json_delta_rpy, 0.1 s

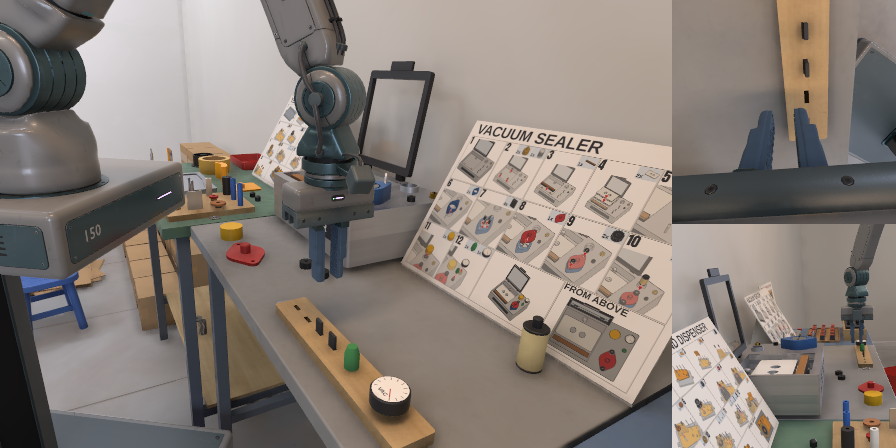R 491 -46 88, 0 0 -100, -81 -58 -1, 17. Camera 560 -583 337, -10 94 -32, 99 12 3

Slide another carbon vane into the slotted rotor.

{"arm": {"position": {"x": -0.8, "y": -9.6, "z": -8.0}}}
